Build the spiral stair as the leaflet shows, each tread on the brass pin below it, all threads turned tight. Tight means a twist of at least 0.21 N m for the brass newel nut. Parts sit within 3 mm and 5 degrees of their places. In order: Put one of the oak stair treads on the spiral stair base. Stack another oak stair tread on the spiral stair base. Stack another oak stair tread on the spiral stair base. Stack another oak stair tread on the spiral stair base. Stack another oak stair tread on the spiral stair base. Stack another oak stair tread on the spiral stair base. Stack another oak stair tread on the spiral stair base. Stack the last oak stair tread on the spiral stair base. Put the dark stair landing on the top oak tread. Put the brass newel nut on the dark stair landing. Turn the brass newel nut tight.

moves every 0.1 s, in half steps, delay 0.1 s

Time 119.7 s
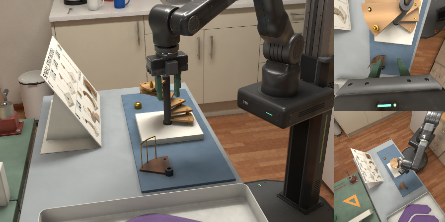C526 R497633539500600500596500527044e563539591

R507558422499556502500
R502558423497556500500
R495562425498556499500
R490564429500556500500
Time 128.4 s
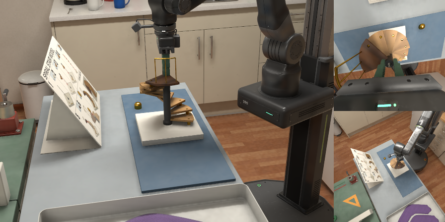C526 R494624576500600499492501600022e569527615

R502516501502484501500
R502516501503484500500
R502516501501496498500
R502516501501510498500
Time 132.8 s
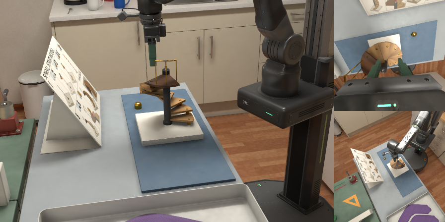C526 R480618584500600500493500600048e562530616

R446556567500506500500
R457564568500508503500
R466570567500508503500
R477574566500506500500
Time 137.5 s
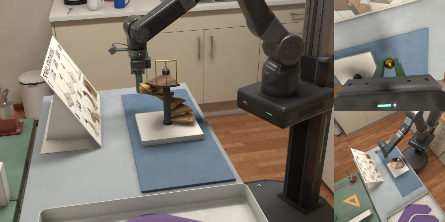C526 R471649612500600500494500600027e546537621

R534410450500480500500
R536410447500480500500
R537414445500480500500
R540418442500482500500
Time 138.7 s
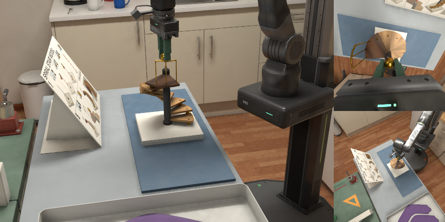C526 R494615576500600500456500590027e572525616

R503508500500498500500
hold
hold
hold
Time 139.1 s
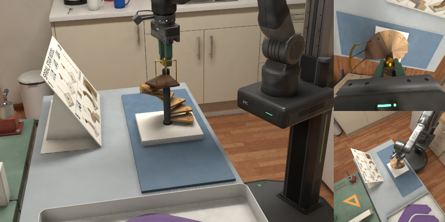C526 R494616576500600500456500590027e572526616

hold
R500498503
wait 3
R502504501
R502508501
R502510501
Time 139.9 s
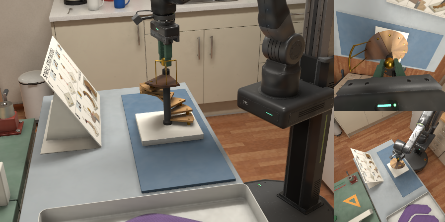C526 R494617576500600500456500590027e571526616

R503510502
R503510502
R502510501
hold
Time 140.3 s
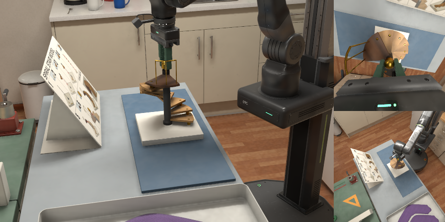C526 R494619576500600500456500590027e571526615

hold
R502502501500546500500
R500502503500592500500
R500502503500612500500
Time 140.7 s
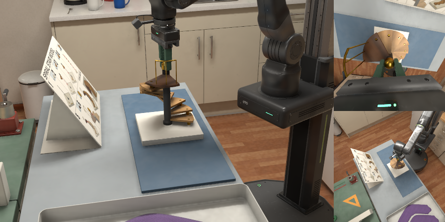C526 R494619576500600500477500597027e571526615

R500502503500614500500
R500502503500614500500
R500502503500612500500
R502502504500612500500
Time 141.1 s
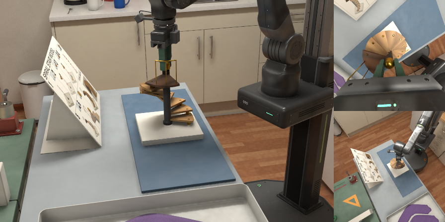C526 R494619576500600500556500583027e571526615

R503502502500614500500
R503502502500614500500
R503502502500614500500
R503502502500614500500
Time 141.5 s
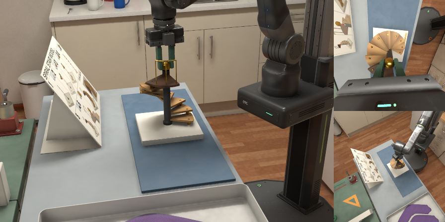C526 R494619576500600500599500515027e571526615

R503502502500614500500
R503502502500614500500
R503502502500614500500
R503502502500612500500
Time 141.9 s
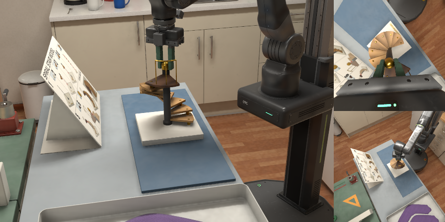C526 R494619576500600500577500436027e571526616

R503502502500612500500
R503502502500614500500
R503502502500614500500
R502502501500614500500
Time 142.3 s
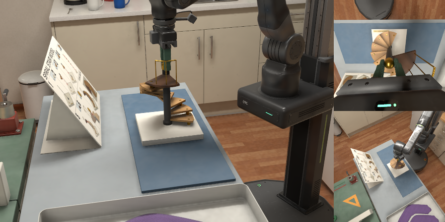C526 R494619576500600500505500400027e571526616

R502502501500614500500
R502502501500614500500
R502502501500614500500
R502502501500612500500
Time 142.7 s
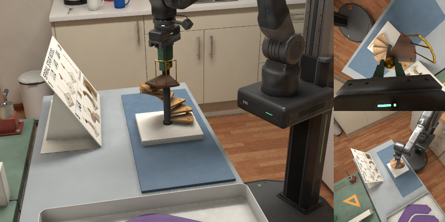C526 R494619576500600500429500429027e571526615

R502502501500612500500
R502502501500614500500
R502502501500614500500
R502502501500614500500
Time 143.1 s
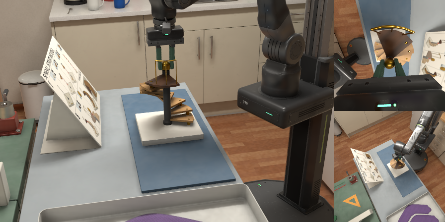C526 R494620576500600500400500504027e571526615

R502502501500606500500
R502502501500568500500
hold
hold
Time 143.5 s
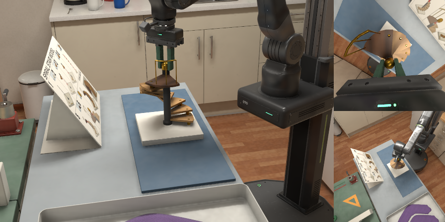C526 R494620576500600500420500561027e571526615

hold
R502498501
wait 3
R502498501500500500510
hold
hold
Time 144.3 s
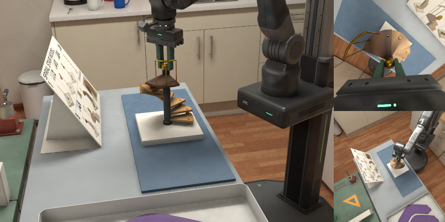C526 R494620576500600500421500561037e571526615

hold
R502500501
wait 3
R503500502500454500500
R503500502500408500500
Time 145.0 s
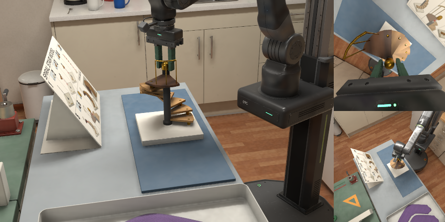C526 R494620576500600500418500558037e571526615

R503500502500390500500
R503498502500390500500
R502498501500388500500
R502498501498388499500
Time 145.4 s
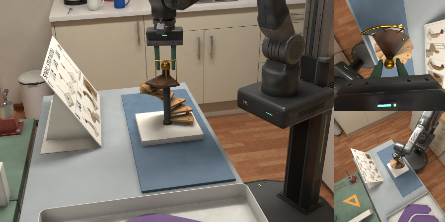C526 R494620576500600500402500481037e571526615

R502500501498388499500
R502498501500388500500
R502498501500388500500
R502498501500390500500
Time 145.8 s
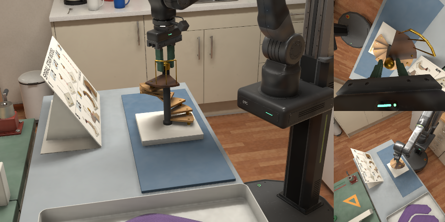C526 R494620576500600500448500415037e571526615

R503498502500390500500
R503498502499388502500
R502498501499388502500
R502498501500388500500
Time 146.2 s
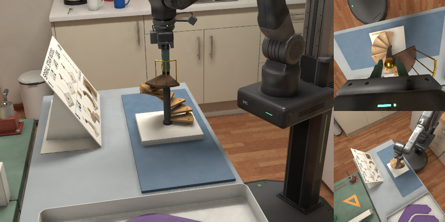C526 R494620576500600499528500404037e571526616

R502498501500388500500
R502498501500388500500
R502498501502388501500
R502500501502388501500
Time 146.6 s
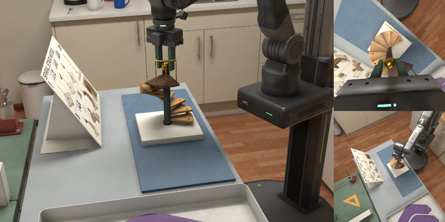C526 R494620576500600500590500456037e571526615

R503500502500390500500
R503498502500390500500
R502496501500388500500
R502498501500388500500
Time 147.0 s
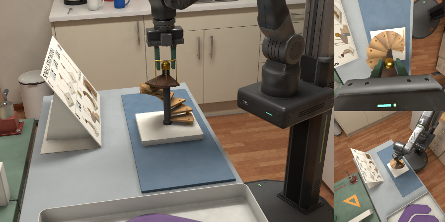C526 R494620576500600500593500536037e571526615

R502500501500388500500
R502498501500388500500
R502498501499388502500
R502498501499388502500
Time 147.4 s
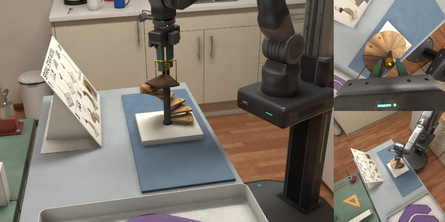C526 R494620576500600500536500593037e571526615

R503498502500390500500
R503498502500396500500
R502498501500434500500
R502498501500476500500
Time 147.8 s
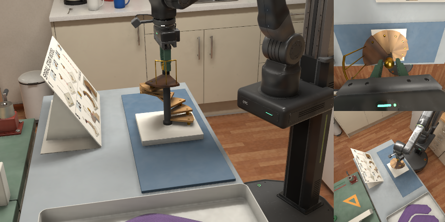C526 R494620576500600500461500592037e571526615

hold
hold
R502498501500500500463
hold
hold
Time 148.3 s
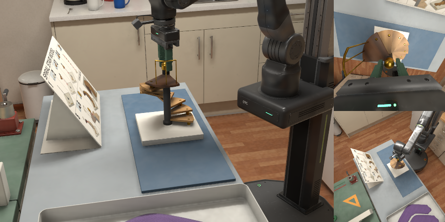C526 R494619576500600500457500590037e571526615

hold
hold
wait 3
R503500502500546500500
R503500502500594500500
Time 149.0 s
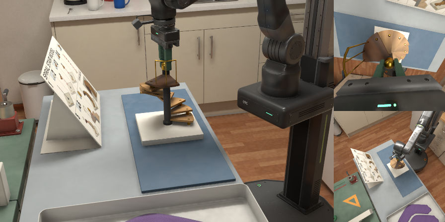C526 R494619576500600500461500592027e571526615

R503500502500612500500
R503500502500612500500
R503500502500612500500
R502500501500612500500
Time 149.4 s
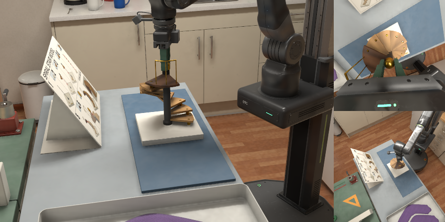C526 R494619576500600500540500592027e571526615

R502500501500612500500
R502500501500612500500
R502500501500612500500
R502500501500612500500
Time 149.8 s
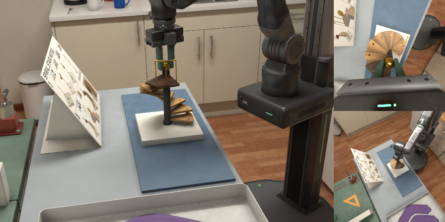C526 R494619576500600500595500532027e571526615

R502500501500612500500
R502500501500612500500
R502500501500612500500
R502500501500612500500
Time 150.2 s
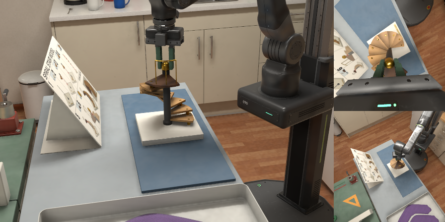C526 R494620576500600500587500451027e571526615

R502500501500612500500
R502500501500612500500
R502500501500612500500
R502500501500612500500
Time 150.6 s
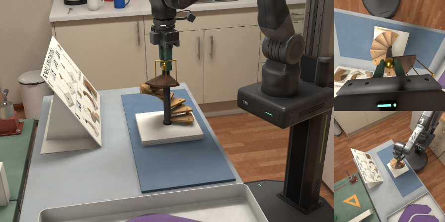C526 R494620576500600500523500403027e571526615

R502500501500612500500
R502500501500612500500
R500500503500612500500
R500500503500614500500
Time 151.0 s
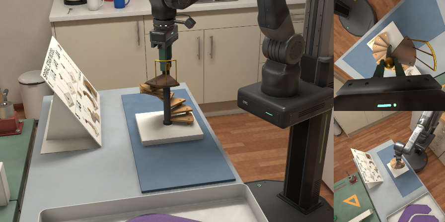C526 R494620576500600500444500417027e571526615

R500500503500614500500
R502500501500612500500
R502500501500612500500
R502500501500612500500
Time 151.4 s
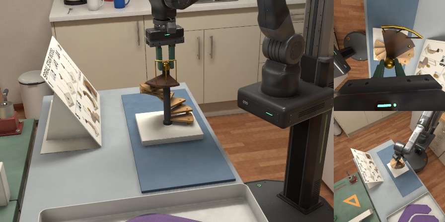C526 R494620576500600500401500486027e571526615

R503500502500612500500
R503500502500604500500
R503500502500566500500
R503500502500524500500
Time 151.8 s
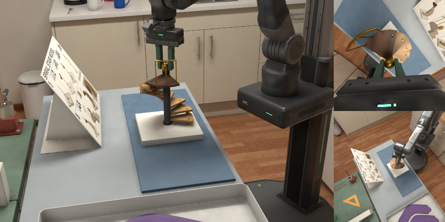C526 R494620576500600500419500559027e571526615

hold
hold
R503500502500500500510
R503500502500500500509
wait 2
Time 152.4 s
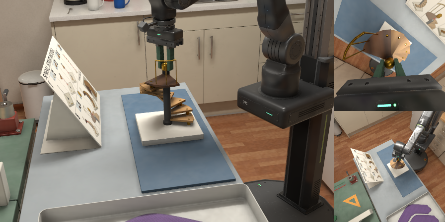C526 R494620576500600500423500563027e571526615

hold
R502498501
hold
hold
hold
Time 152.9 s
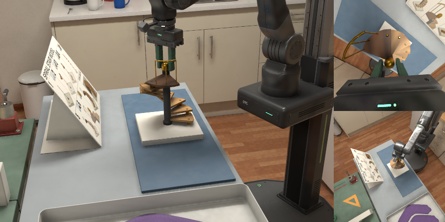C526 R494620576500600500422500563036e571526615

R502498501500454500500
R502498501500408500500
R502498501500388500500
R502498501500388500500
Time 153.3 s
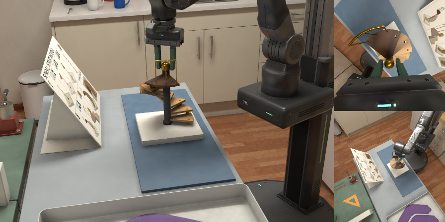C526 R494620576500600500401500514036e571526615

R502498501500388500500
R502498501500388500500
R502500501500388500500
R503500502498388499500
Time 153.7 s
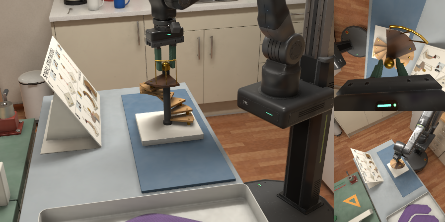C526 R494620576500600500423500436036e571526615

R503498502500388500500
R502498501500388500500
R502498501500388500500
R502498501500388500500
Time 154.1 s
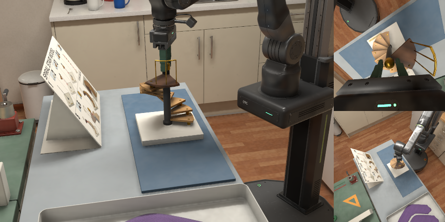C526 R494620576500600500495500400036e571526615

R502498501500388500500
R502498501500388500500
R502500501500388500500
R503500502500388500500
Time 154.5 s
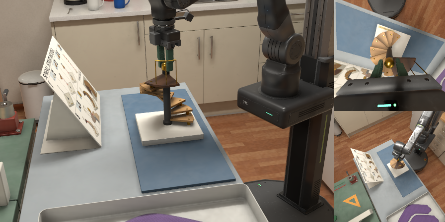C526 R494620576500600500571500429036e571526615

R503498502500388500500
R502498501500388500500
R502498501499388502500
R502498501499388502500
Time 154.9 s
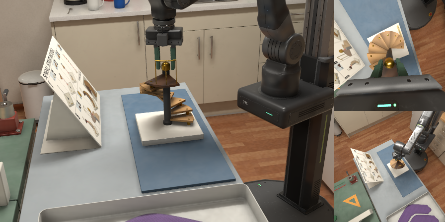C526 R494620576500600500600500505036e571526615

R503498502500388500500
R502498501500388500500
R502500501500388500500
R502498501500388500500
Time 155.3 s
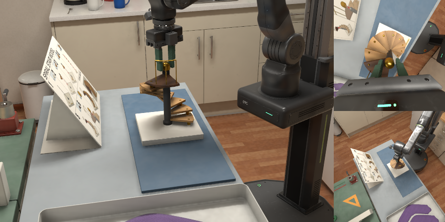C526 R494620576500600500564500577036e571526615

R502498501499388502500
R502498501499388502500
R503498502500388500500
R502500501500394500500
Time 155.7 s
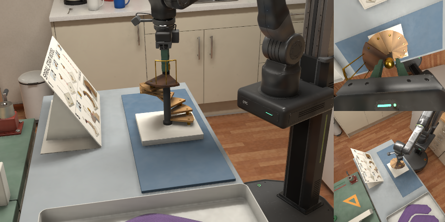C526 R494620576500600500486500599036e571526615

R502500501499434502500
R502498501499476502500
R503496502500496500500
hold
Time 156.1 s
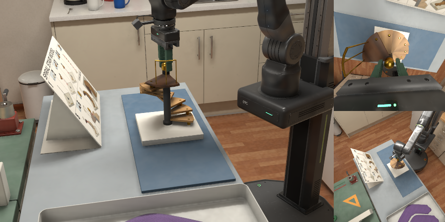C526 R494620576500600500457500590036e571526616

R502500501
R502500501500500500464
hold
hold
hold
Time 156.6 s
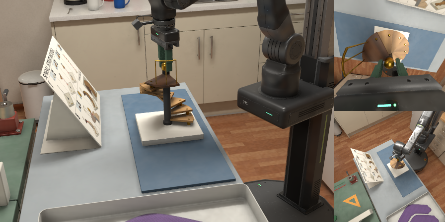C526 R494620576500600500457500590027e571526615

hold
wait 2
R502498501500546500500
R502498501500594500500
R502498501500612500500
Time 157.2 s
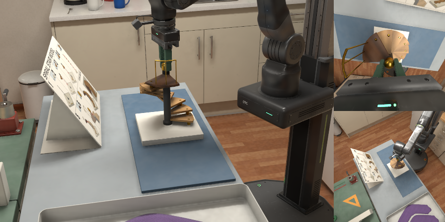C526 R494620576500600500479500598027e571526615

R502498501500612500500
R502498501500612500500
R502498501500612500500
R502498501500612500500
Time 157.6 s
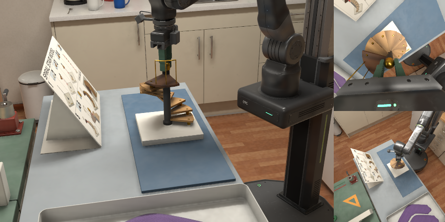C526 R494620576500600500558500581027e571526615

R502498501500612500500
R502498501500612500500
R502498501500612500500
R502498501500612500500
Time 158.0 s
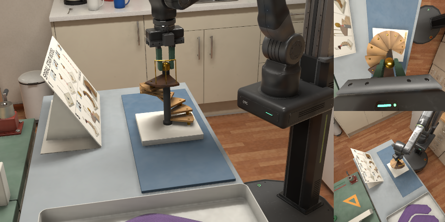C526 R494620576500600500599500512027e571526615

R502498501500612500500
R502498501500612500500
R502498501500612500500
R502498501500612500500
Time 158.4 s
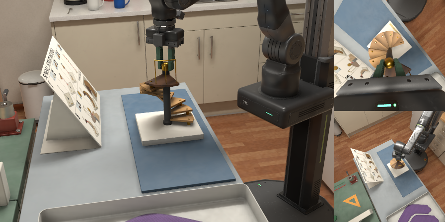C526 R494620576500600500576500435027e571526615

R502498501500612500500
R502498501500612500500
R502498501500612500500
R502498501500612500500
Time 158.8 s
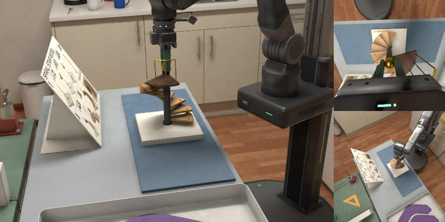C526 R494620576500600500503500400027e571526615

R502498501500612500500
R502498501500612500500
R502498501500612500500
R502498501500614500500
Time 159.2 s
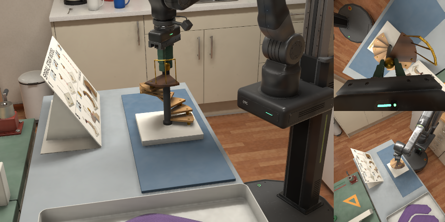C526 R494620576500600500428500431027e571526615

R502498501500614500500
R502498501500612500500
R502498501500612500500
R502498501500612500500
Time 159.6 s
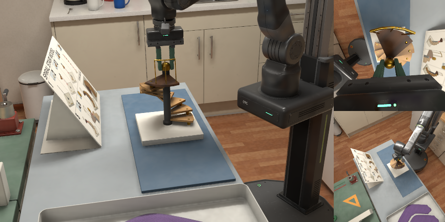C526 R494620576500600500400500507027e571526615

R502498501500604500500
R502498501500566500500
hold
R502498501500504500500
